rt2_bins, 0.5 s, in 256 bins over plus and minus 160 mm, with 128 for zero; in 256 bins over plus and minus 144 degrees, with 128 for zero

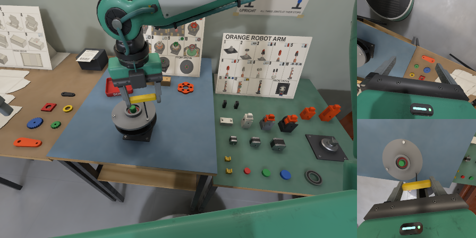R 459 43 191, 2 0 -100, 10 -100 0, 71. L 421 400 235, 0 0 -100, 0 100 0, 110. Base. Camera 130 -8 492, 63 -9 -77, -14 -99 0

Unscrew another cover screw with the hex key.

0 126 128 127 129 128 73 113 128 128 128 128 128 128 0 128 128 128
